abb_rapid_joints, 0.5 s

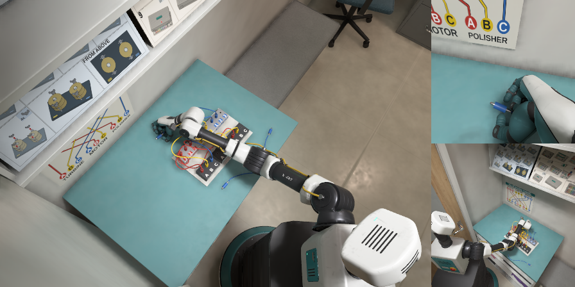R joints 40 35 53 43 -50 24, 625 -525 -2, 33 41 -85, 78 -62 0, 13, tips 17 27 106, 17 67 108, 6 43 74, -10 40 65, -21 39 59. Torso joints 340. Base. Camera 405 58 1272, -2 -41 -91, -100 -6 5
MoveAbsJ [39.7,35.2,53.2,43.3,-50.3,23.9], vmax, fine, tool0;
g_MoveTo 13.4;
Set_thumb [16.7,26.9,106.3];
Set_index [17.2,67.2,107.8];
Set_middle [6.0,43.3,74.1];
Set_ring [-9.6,40.0,65.5];
Set_little [-21.1,39.1,59.3];
Set_torso [339.6];
Set_base [0.0,0.0,0.0];

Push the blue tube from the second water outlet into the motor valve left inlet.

MoveAbsJ [39.9,35.0,52.4,43.3,-50.0,23.4], vmax, fine, tool0;
g_MoveTo 13.3;
Set_thumb [16.7,26.8,106.3];
Set_index [17.0,66.8,107.7];
Set_middle [6.0,43.5,74.3];
Set_ring [-9.6,40.1,65.6];
Set_little [-20.9,39.1,58.9];
Set_base [0.1,0.1,0.0];
